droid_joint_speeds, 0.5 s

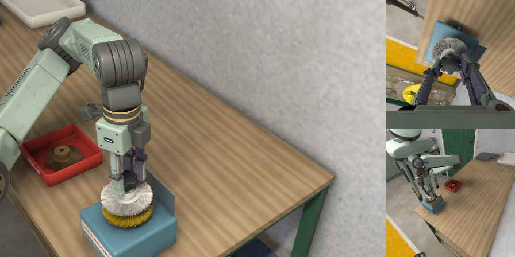R joints -46 108 52 126 52 107 140, 495 -116 1020, 0 0 -100, 79 61 0, 41. Torso joints 591. Base. Camera 312 -715 1610, 37 70 -60, 90 -44 4

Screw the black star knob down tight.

[0.00, 0.00, 0.00, 0.01, 0.01, 0.00, 0.00, 0.55, 0.000, 0.000, 0.000, 0.000]
